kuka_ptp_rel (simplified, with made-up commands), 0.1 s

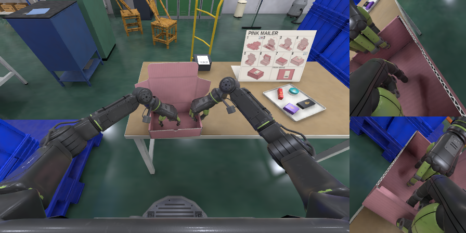R joints 47 26 -43 74 82 -83 -66, 505 -111 845, 1 3 -100, -9 100 3, 4, tips 17 31 124, 18 50 122, 6 50 67, -10 43 56, -22 42 51. L joints 54 24 -65 78 81 -63 -46, 494 25 817, 1 0 -100, -6 100 0, 44, tips 14 -7 124, 15 -88 125, 6 -44 72, -10 -41 65, -21 -39 58. Torso joints 432. Base. Head 0 52. Camera 96 0 1394, 61 0 -79, 0 -100 0

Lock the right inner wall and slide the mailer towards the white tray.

R: PTP_REL {A1 0.48, A2 -0.13, A3 -1.18, A4 0.32, A5 -1.71, A6 -0.25, A7 1.17}
R: GRIP(0.0)
R: SET_thumb({thumb_x -0.5, thumb_y -1.2, thumb_z 1.0})
R: SET_index({index_x -0.2, index_y 1.4, index_z 0.7})
L: PTP_REL {A1 0.01, A2 -0.03, A3 0.00, A4 -0.05, A5 0.01, A6 -0.01, A7 -0.02}
